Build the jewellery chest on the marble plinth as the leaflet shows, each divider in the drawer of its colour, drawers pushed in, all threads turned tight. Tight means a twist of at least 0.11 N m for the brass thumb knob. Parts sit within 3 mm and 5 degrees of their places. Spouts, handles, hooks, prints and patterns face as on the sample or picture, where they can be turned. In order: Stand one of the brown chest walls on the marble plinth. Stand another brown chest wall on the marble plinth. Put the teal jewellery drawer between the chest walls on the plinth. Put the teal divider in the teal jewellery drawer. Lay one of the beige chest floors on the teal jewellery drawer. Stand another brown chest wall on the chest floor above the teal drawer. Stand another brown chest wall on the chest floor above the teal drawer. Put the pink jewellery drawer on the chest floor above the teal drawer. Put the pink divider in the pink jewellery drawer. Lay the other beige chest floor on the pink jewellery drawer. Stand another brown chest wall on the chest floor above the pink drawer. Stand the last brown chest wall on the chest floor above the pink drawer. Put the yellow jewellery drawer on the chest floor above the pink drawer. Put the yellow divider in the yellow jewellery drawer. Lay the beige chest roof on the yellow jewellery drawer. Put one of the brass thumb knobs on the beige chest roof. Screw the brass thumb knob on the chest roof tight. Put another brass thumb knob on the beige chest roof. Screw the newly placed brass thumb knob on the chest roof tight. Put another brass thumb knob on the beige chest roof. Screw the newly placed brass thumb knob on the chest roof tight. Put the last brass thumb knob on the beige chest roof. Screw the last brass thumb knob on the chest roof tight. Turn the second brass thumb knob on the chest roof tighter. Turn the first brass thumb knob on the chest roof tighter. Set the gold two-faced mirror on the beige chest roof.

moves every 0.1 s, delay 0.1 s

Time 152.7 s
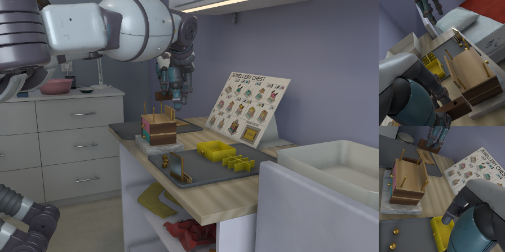C513 R494541509502600505521494598038t521518653i521598654m508555592e428496386 L474546609503600495458506591008t521457653i534429655m508428654e371503700

L480485460
L483492464
L485498470499501500500
L489502478
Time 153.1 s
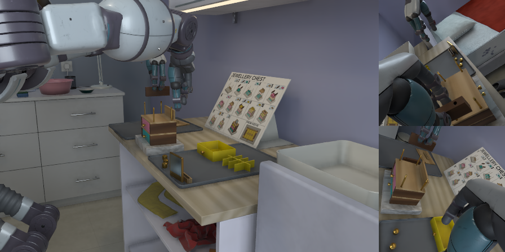C513 R494541509502600505521494598038t521518653i521598654m508555592e428496386 L466540593503600495459506591008t521457653i534429655m508428654e375499698

L491504483499501500500i497514495
L494505488
L497505493
L499506497
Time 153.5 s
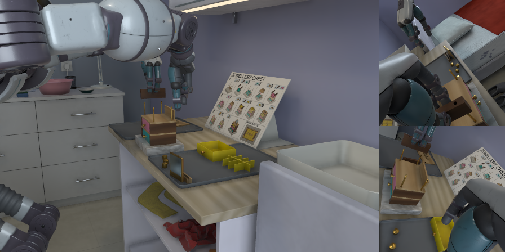C513 R494541509502600505521494598038t521518653i521598654m508555592e428496386 L463542587503600494460506592008t521457653i534429655m508428654e377499697

L499505499
L500503500
hold
hold
